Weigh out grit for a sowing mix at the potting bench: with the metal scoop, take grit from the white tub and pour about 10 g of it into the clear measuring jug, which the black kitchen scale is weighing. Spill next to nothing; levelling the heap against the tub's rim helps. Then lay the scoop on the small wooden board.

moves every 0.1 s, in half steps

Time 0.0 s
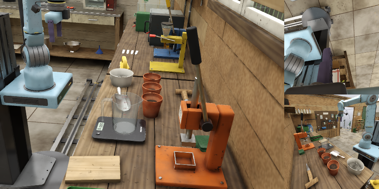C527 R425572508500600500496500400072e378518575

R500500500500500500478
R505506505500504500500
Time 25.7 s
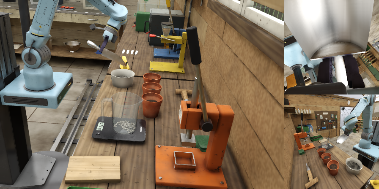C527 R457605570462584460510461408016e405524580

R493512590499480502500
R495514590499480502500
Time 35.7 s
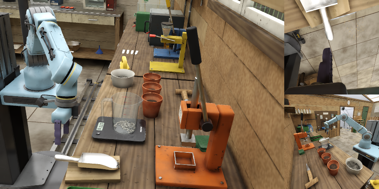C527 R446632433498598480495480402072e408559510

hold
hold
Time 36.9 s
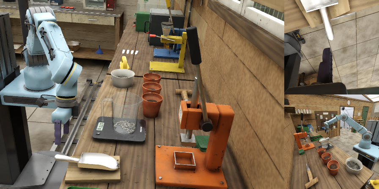C527 R446632433498598480495480402072e408559510

hold
hold
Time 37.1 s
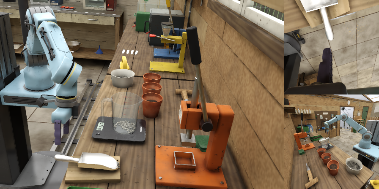C527 R446632433498598480495480402072e408559510

hold
hold
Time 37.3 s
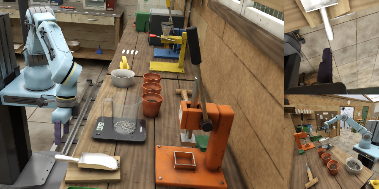C527 R446632433498598480495480402072e408559510

hold
hold
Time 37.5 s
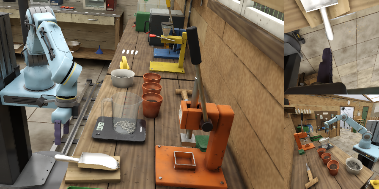C527 R446632433498598480495480402072e408559510

hold
hold
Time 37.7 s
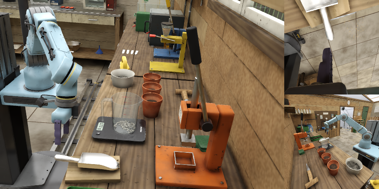C527 R446632433498598480495480402072e408559510

hold
hold
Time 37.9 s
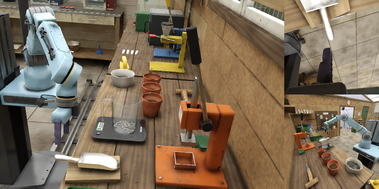C527 R446632433498598480495480402072e408559510

hold
hold
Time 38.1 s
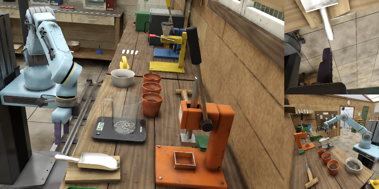C527 R446632433498598480495480402072e408559510

hold
hold
